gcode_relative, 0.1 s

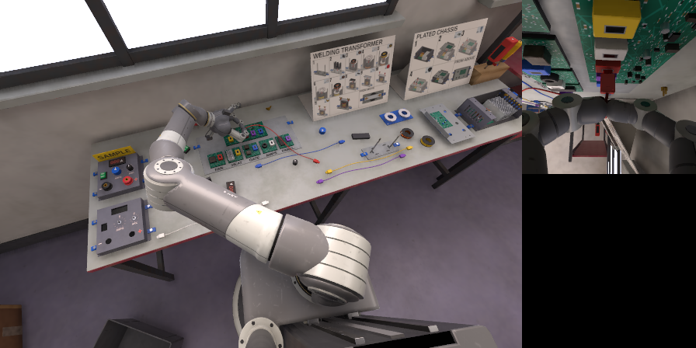R 696 128 58, 19 -75 -63, 97 23 2, 0, tips 0 -14 156, 30 119 162, 0 6 157, -30 122 159. Base. Camera 6 148 852, 49 -7 -87, -13 -99 0

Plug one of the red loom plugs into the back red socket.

G91 G1 X0.0 Y0.0 Z0.0 A0.0 B0.0 C0.0 S5.2
M100 (middle) 0.0 0.9 0.0
